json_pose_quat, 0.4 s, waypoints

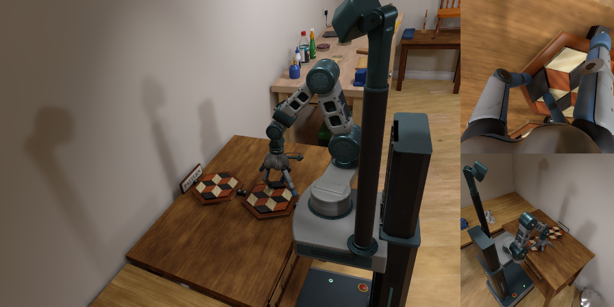R 309 -161 43, 6 7 -100, 59 80 9, 39, tips 0 -28 158, 118 0 143, 0 30 158, -114 0 146. Base. Camera -67 921 968, 39 -74 -54, -91 -37 -16
{"arm": {"position": [0.309, -0.161, 0.043], "rotation": [0.019, 0.311, 0.949, 0.041], "gripper": 0.039, "thumb": [0.000, -0.028, 0.158], "index": [0.118, 0.000, 0.143], "middle": [0.000, 0.030, 0.158], "ring": [-0.114, 0.000, 0.146]}, "base": [0.000, 0.000, 0.000]}

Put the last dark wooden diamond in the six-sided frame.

{"arm": {"position": [0.309, -0.158, 0.041], "rotation": [0.022, 0.311, 0.949, 0.050], "gripper": 0.025, "thumb": [0.000, -0.026, 0.156], "index": [0.119, 0.000, 0.143], "middle": [0.000, 0.024, 0.156]}}
